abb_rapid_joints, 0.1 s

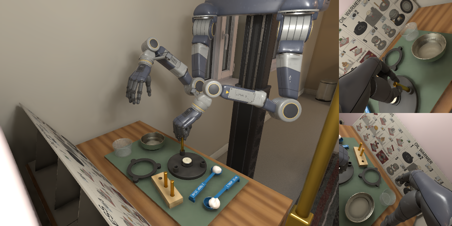R joints -19 30 36 108 10 -102 -39, 500 -198 1075, 5 2 -100, 90 43 6, 96, tips 15 -12 123, 21 106 124, 4 106 125, -13 107 122, -28 104 102. L joints 22 17 -65 96 2 -68 24, 451 -11 928, 1 -2 -100, -92 39 -2, 0, tips 16 -36 124, 16 -57 125, 6 -45 63, -10 -43 56, -22 -41 51. Torso joints 716. Base. Camera 971 484 1364, -62 -67 -41, -73 68 -2
T_ROB_R: MoveAbsJ [-19.0,29.9,36.3,107.7,9.7,-101.7,-39.5], vmax, fine, tool0;
T_ROB_R: g_MoveTo 96.0;
T_ROB_R: Set_thumb [15.0,-12.0,123.1];
T_ROB_R: Set_index [21.1,105.7,124.2];
T_ROB_R: Set_middle [4.0,106.3,125.3];
T_ROB_R: Set_ring [-12.5,106.7,121.6];
T_ROB_R: Set_little [-28.1,104.4,102.2];
T_ROB_L: MoveAbsJ [22.3,17.2,-64.6,96.0,1.9,-67.6,23.6], vmax, fine, tool0;
T_ROB_L: g_MoveTo 0.5;
T_ROB_L: Set_thumb [15.5,-35.7,123.8];
T_ROB_L: Set_index [16.2,-57.1,125.3];
T_ROB_L: Set_middle [6.3,-45.1,62.8];
T_ROB_L: Set_ring [-10.2,-43.3,55.7];
T_ROB_L: Set_little [-21.7,-41.4,50.9];
Set_torso [716.4];
Set_base [0.0,0.0,0.0];

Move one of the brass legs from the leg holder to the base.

T_ROB_L: MoveAbsJ [22.6,16.4,-64.7,94.7,1.3,-65.9,23.3], vmax, fine, tool0;
T_ROB_L: g_MoveTo 0.0;
T_ROB_L: Set_thumb [16.0,-41.2,122.3];
T_ROB_L: Set_index [16.7,-51.6,123.8];
T_ROB_L: Set_middle [6.2,-44.6,62.9];
T_ROB_L: Set_ring [-10.5,-42.8,55.9];
T_ROB_L: Set_little [-21.3,-41.4,50.9];
Set_base [0.1,0.0,0.0];
